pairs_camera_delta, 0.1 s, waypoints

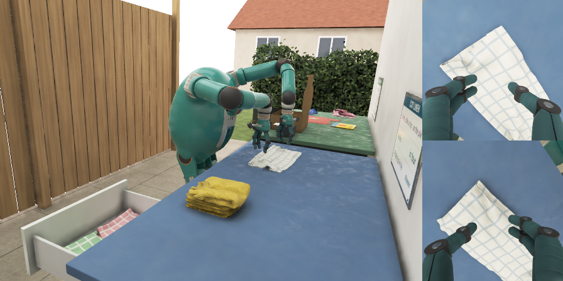R 250 37 1428, -4 97 25, -36 -25 90, 54, tips 0 -36 146, 12 35 147, -12 35 146. L 407 0 1580, -2 96 27, 37 25 -90, 53, tips 0 36 145, 12 -35 146, -12 -35 147. Base. Camera 1290, 4 -97 -26

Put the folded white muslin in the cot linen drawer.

R: position x=+14 y=-7 z=+32 rotation rx=-0.4 ry=+15.4 rz=+4.2 grip=-1 thumb thumb_x=+0 thumb_y=+0 thumb_z=+0 index index_x=+0 index_y=+0 index_z=+0 middle middle_x=+0 middle_y=+1 middle_z=+0 | L: position x=+5 y=+11 z=-37 rotation rx=-0.6 ry=+15.5 rz=+4.2 grip=+1 thumb thumb_x=+0 thumb_y=+0 thumb_z=+0 index index_x=+0 index_y=+0 index_z=+0 middle middle_x=+0 middle_y=+0 middle_z=+0 | base forward=+0 left=+1 turn_left=+0.0
